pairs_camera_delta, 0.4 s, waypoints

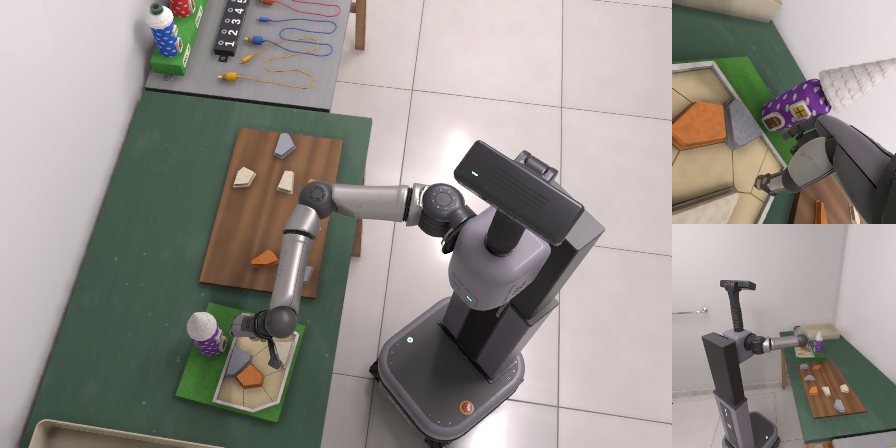R -212 273 1689, 3 35 93, -98 -16 9, 40, tips 13 4 105, 12 75 105, 5 37 62, -8 34 55. Base. Camera 2614, -1 -45 -89

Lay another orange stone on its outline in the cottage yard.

position x=+73 y=-139 z=+61 rotation rx=-7.9 ry=+9.3 rz=+26.7 grip=+1 thumb thumb_x=-1 thumb_y=+0 thumb_z=+0 index index_x=+0 index_y=+0 index_z=+0 middle middle_x=+0 middle_y=+0 middle_z=+0 ring ring_x=-1 ring_y=+0 ring_z=+0 | base forward=+0 left=+0 turn_left=+0.0
